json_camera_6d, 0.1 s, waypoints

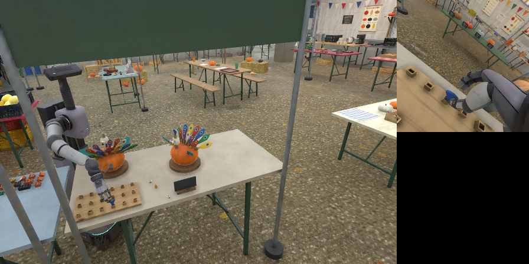R -485 359 1256, 28 82 49, 35 39 -85, 31, tips 13 18 105, 20 61 105, 5 61 105, -9 34 55. Base. Camera 936, -5 -90 -43
{"arm": {"position": [-0.485, 0.359, 1.256], "rotation": [0.896, -0.409, 0.175, 0.346, 0.392, -0.853], "gripper": 0.031, "thumb": [0.013, 0.018, 0.105], "index": [0.020, 0.061, 0.105], "middle": [0.005, 0.061, 0.105], "ring": [-0.009, 0.034, 0.055]}, "base": [0.000, 0.000, 0.000]}

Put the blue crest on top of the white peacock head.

{"arm": {"position": [-0.484, 0.361, 1.259], "rotation": [0.895, -0.409, 0.176, 0.346, 0.391, -0.853], "gripper": 0.028, "thumb": [0.013, 0.020, 0.105], "index": [0.020, 0.059, 0.105], "middle": [0.005, 0.059, 0.105], "ring": [-0.009, 0.034, 0.055]}, "base": [0.000, 0.000, -0.001]}
